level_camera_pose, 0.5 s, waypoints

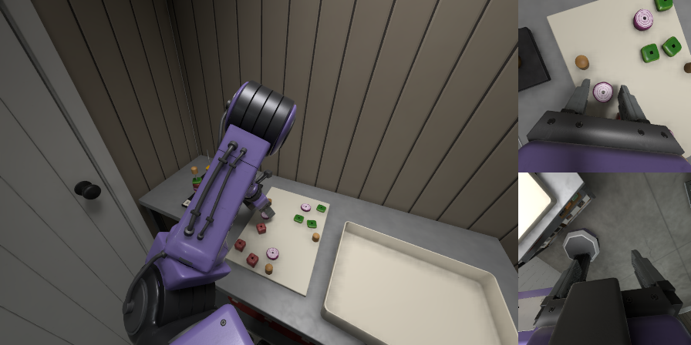R 497 263 -230, 0 100 0, 58 0 -82, 94. L 29 569 536, 39 88 26, 55 0 -83, 52. Base. Head 55 36. Camera 620, 0 59 81, 100 0 0
R624566192500600500558500418094 L507642384539588526555500417052 B500500500 E500500

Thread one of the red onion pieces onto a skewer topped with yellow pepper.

L507648384539588526555500417046
